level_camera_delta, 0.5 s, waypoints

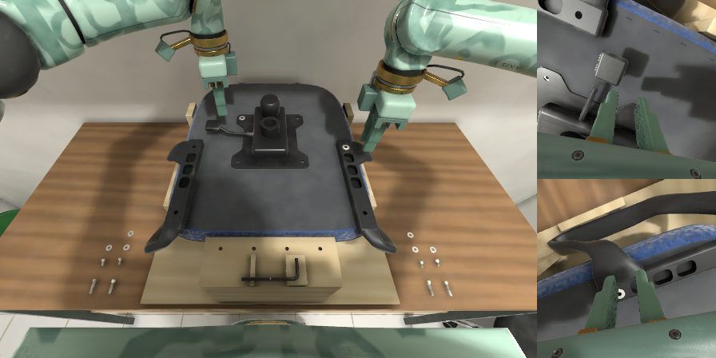R 206 328 332, 0 100 -6, -13 -6 -99, 21. L -109 324 441, 0 100 -8, -16 8 98, 21. Base. Head 0 54. Camera 1387, 0 81 58, 100 0 0

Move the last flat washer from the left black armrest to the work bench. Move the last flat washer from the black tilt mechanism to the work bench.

R472527522507487500500 L537544532508518499502 B500500500
